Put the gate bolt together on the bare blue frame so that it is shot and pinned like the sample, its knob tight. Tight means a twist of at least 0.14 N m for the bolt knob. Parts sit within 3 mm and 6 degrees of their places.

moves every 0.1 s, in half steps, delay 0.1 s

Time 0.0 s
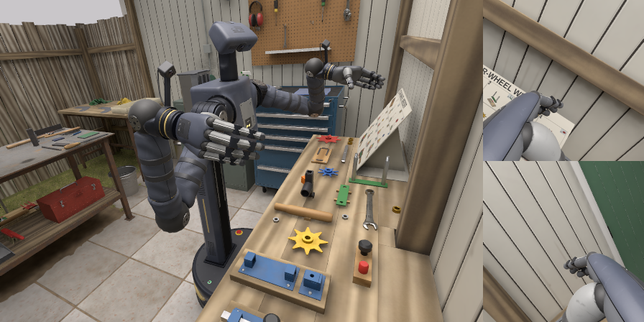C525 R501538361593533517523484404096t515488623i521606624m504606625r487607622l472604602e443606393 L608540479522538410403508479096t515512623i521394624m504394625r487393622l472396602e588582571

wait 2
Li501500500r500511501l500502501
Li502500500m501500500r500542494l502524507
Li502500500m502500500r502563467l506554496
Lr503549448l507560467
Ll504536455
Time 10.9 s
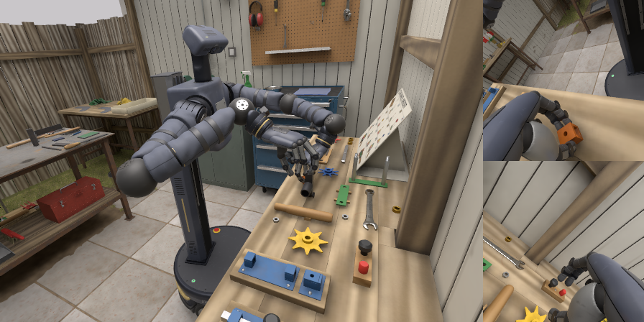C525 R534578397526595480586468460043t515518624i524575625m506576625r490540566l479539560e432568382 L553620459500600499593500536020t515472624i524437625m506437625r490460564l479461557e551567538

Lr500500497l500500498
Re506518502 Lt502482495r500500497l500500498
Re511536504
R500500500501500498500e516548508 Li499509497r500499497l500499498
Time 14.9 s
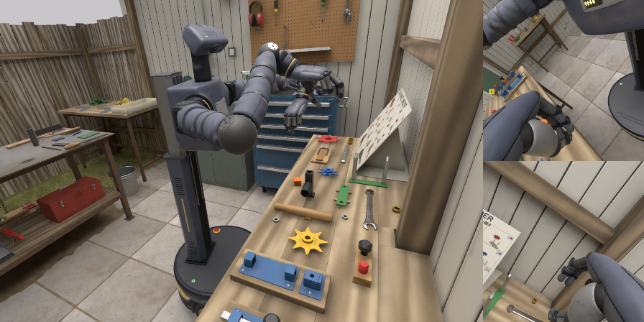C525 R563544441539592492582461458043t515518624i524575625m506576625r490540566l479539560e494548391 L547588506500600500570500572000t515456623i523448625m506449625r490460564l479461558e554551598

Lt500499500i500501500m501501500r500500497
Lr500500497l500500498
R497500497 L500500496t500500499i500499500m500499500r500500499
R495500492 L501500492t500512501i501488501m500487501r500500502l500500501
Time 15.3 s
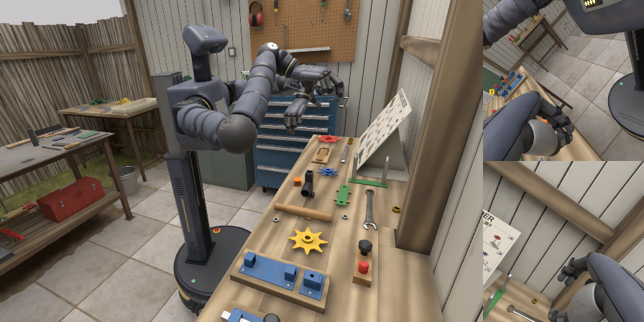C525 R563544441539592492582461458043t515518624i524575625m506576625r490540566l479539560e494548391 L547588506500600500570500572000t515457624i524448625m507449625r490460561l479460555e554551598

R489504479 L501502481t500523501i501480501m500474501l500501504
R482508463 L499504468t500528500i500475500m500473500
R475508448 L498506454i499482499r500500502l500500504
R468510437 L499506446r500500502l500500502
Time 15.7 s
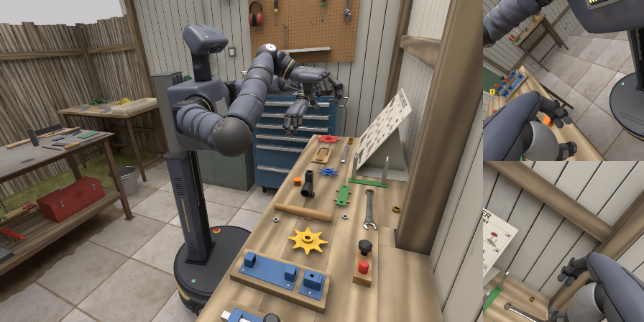C525 R560544437539592492582461458043t515518624i524575625m506576625r490540566l479539560e489550388 L547589502500600500570500572036t515478625i524428626m507425626r490460563l479461558e555552594

R464512431 L499508440t500503500r500500502
R464512431 L499508440r500500502e510496446
R466510436 L499508440e507492441
R472508445e418502484 L501506441
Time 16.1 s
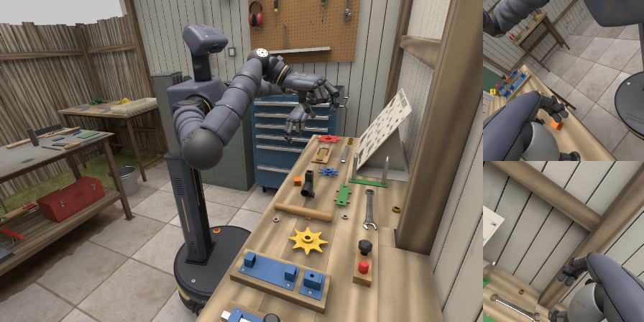C525 R553547423539592492582461458043t515518624i524575625m506576625r490540566l479539560e471553381 L547591490500600500570500572054t515488624i523419625m506418625r491460565l479461560e558552582

R479506458 L501506445
R486502474 L501504451
R492504486 L501506464
L500502477
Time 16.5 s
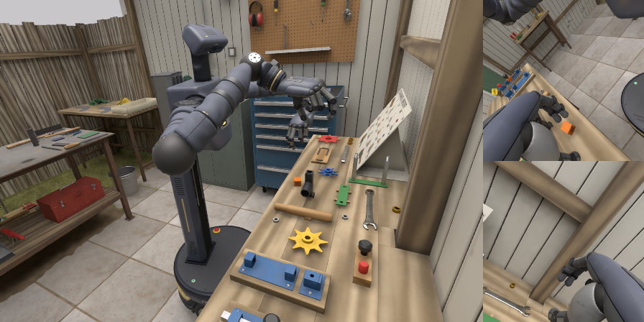C525 R548548413539592492582461458043t515518624i524575625m506576625r490540566l479539560e458553379 L548592478500600500570500572054t515488625i523419625m506418625r491460566l479461560e558551571

R500500500 L500502487
hold
hold
hold
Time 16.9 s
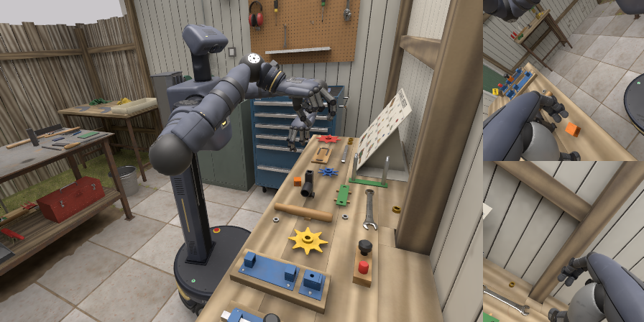C525 R548549412539592492582461458043t515518624i524575625m506576625r490540566l479539560e456553378 L548592474500600500570500572054t515488625i523419625m506418625r491460566l479461560e558552567

Lt500501500i500499500m500501500
Lt500506501i498492502m499512495
Lt500514501i495485501m498530479
Lt500520499i494480498m499534461
Lt500517498i494485497m501522458
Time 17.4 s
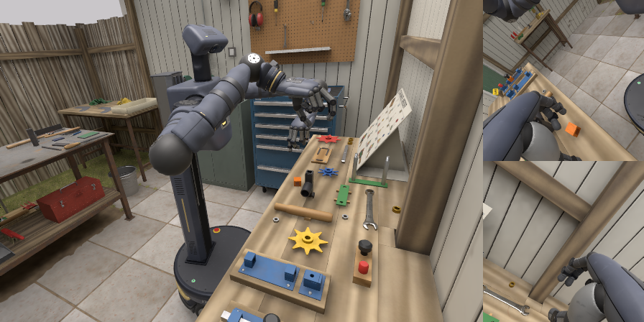C525 R548549412539592492582461458043t515518624i524575625m506576625r490540566l479539560e456553379 L548592474500600500570500572059t515498626i520406627m504443610r491460566l479461560e558552567

Lt500510498m501508476
hold
Lm501500496
hold
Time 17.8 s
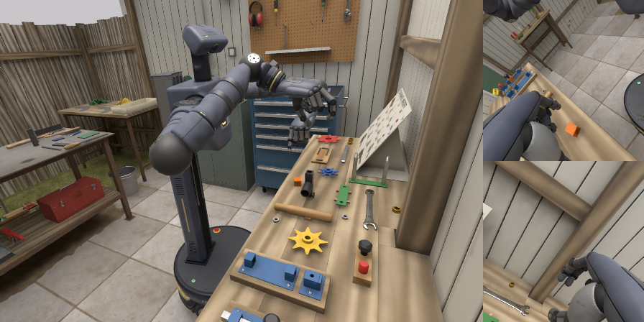C525 R548549412539592492582461458043t515518624i524575625m506576625r490540566l479539560e456553378 L548592474500600500570500572071t515512623i515394624m506457578r491460566l479461560e558552567

L500500500t500492501i500508501
L501504496501496503500t500484501i500511501m500500499
L501508492502492505500t500485501i500512501
L500514489504490508500t500488500i500513500
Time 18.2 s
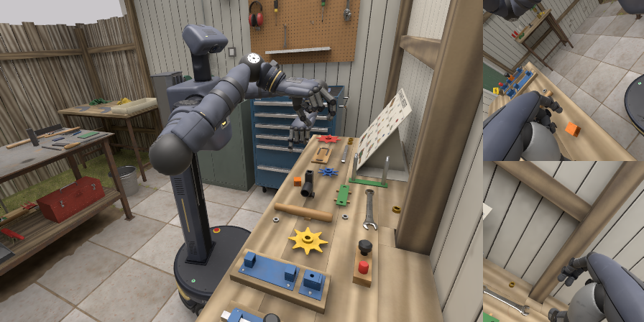C525 R548548412539592492582461458043t515518624i524575625m506576625r490540566l479539560e456553378 L548593474499600501568500573054t515500624i515405625m506457574r491460566l479461560e558552567

L501518485505486510500t500497500i500506500
L501520481507482511500t500491500i500511500m500500498r500499498l500500498
L501522481506480513500t500498500i500502500m499500500r499500500l501500500
L501524481506478513500t500491500i500508500m500500499r500500499l500500499
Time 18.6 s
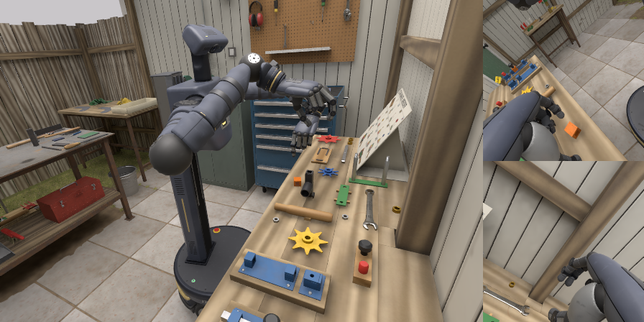C525 R548549412539592492582461458043t515518624i524575625m506576625r490540566l479539560e456553378 L548597470491600504559502580038t515490625i515417625m506457573r490460565l479461559e558554564

L501524481506480513500t500501500i500499500m500500501r500500501l500500501
L501524479506480513500i500498500
L501524481506480513500
L501524481506478513500
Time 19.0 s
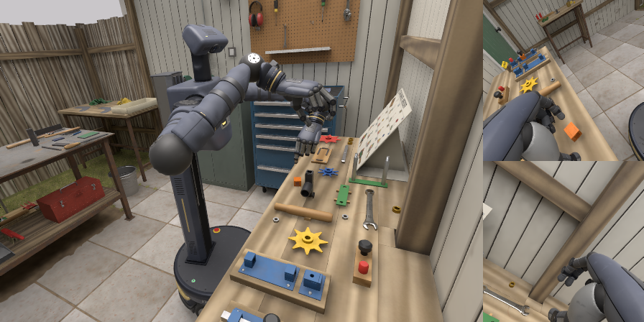C525 R548549412539592492582461458043t515518624i524575625m506576625r490540566l479539560e456553378 L548602466480598507546503589038t515490625i515417625m506457574r490460566l479461559e558558561

L501524481506480513500
L501524481506480513500
L501524481506480513500e498504489
L503524482506480513500e497506490
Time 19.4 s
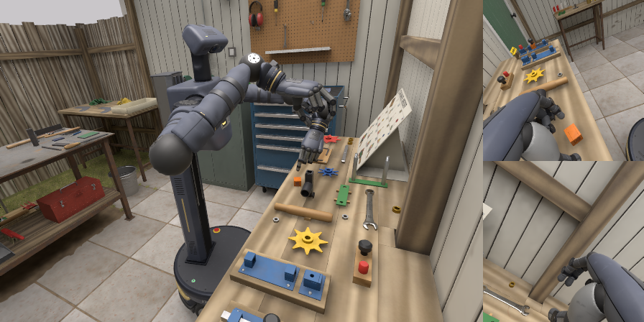C525 R548549412539592492582461458043t515518624i524575625m506576625r490540566l479539560e456553378 L547607462469595507531503595039t515490625i515416625m506457574r490460566l479461560e557561558

L503520482507480511500
L499520485507482511500
L500514489504488508500
L501510492502492505500
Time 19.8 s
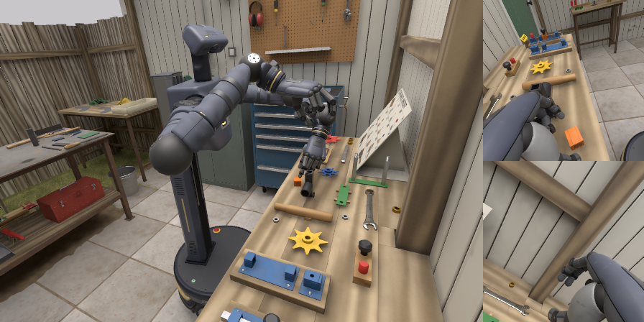C525 R548549412539592492582461458043t515518624i524575625m506576625r490540566l479539560e456553378 L547612459460591507518500598039t515490625i515416625m506457574r490460566l479461560e557563556

hold
L501502498500498500500
L500500500
hold
hold
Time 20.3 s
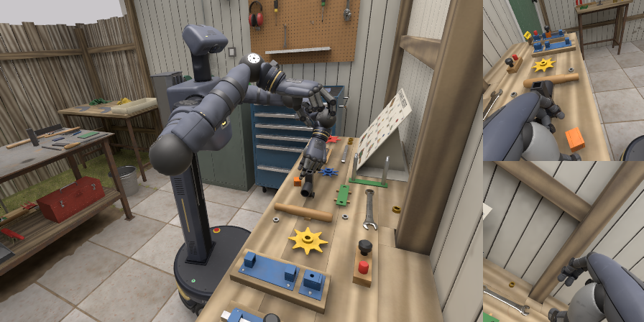C525 R548549412539592492582461458043t515518624i524575625m506576625r490540566l479539560e456553378 L547613458459591506515500599039t515490625i515416625m506457574r490460566l479461560e556564555

L500504500t500495500i500505500
L498512499
L498522499i500505500
L498528499t500496500i500505500
L500532500i500505500
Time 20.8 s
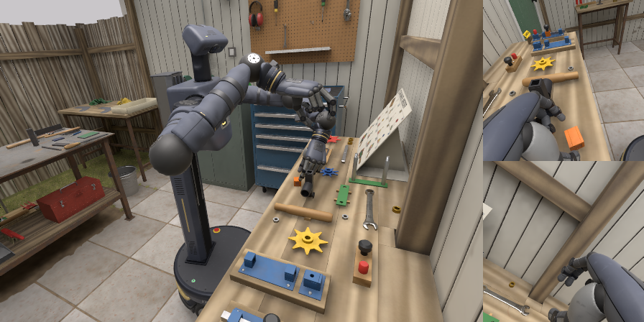C525 R548549412539592492582461458043t515518624i524575625m506576625r490540566l479539560e456553378 L547615457459591506515500599032t515486625i515421625m506457574r490460566l479461560e556565555

L500530500t500496500i500505500
L500522500t500496500i500505500
L500514500t500496500i500505500
L500506500t500495500i500505500
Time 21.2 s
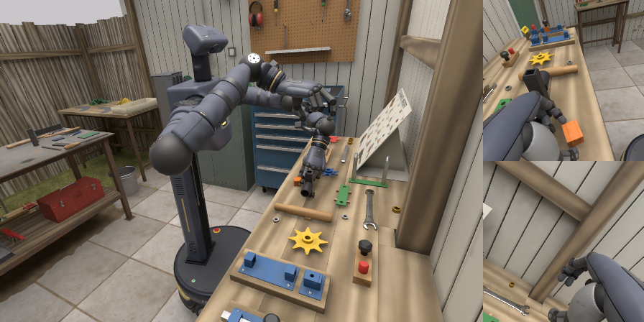C525 R548549412539592492582461458043t515518624i524575625m506576625r490540566l479539560e456553378 L547621457459591506515500599024t515481625i515427625m506457574r490460566l479461560e555569554

Lt500495500i500505500
Lt500495500i500505500
Lt500495500i500505500
Lt500499500i500501500
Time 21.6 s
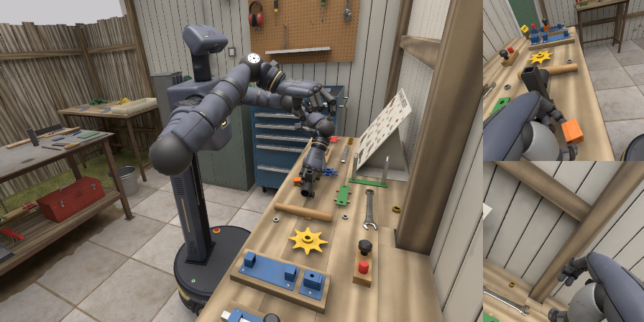C525 R548549412539592492582461458043t515518624i524575625m506576625r490540566l479539560e456553378 L547622457459591506515500599016t515476625i515433626m506457574r490460566l479461560e555570554

Lt500494498i500506498m500500499r500500499l500500499
Lt501488497i501511497m500500497r500500497l501500497
Lt501485496i502514496
Lm500500497r500500497l501499497
Lt501485497i502514496m500500497r500500497
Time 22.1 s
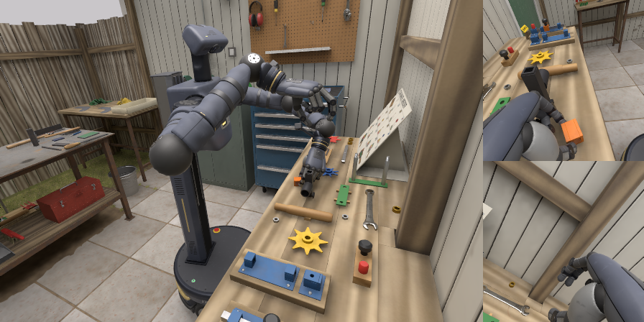C525 R548549412539592492582461458043t515518624i524575625m506576625r490540566l479539560e456553378 L547622457459591506515500599014t515474624i515434625m506456571r490460563l479461557e555570554

Lm500500497r500500497l500500498
L500496500m500500497r500500497l500500498
L499490502
L499482502499500497500m500500497r500499497l500499498
